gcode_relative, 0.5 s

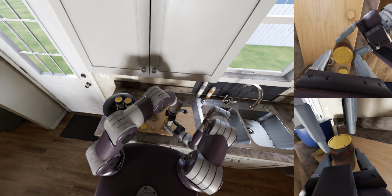R 384 -138 115, 68 69 -25, 71 -71 0, 75. L 396 -128 175, 1 0 -100, -100 9 -1, 75. Base. Camera 19 6 904, 62 8 -78, 12 -99 0

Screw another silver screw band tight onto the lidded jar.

T1 G91 G1 X0.0 Y0.0 Z0.0 A0.0 B0.0 C0.0 S50.1
T2 G91 G1 X28.7 Y43.8 Z13.2 A0.1 B0.1 C7.7 S79.1
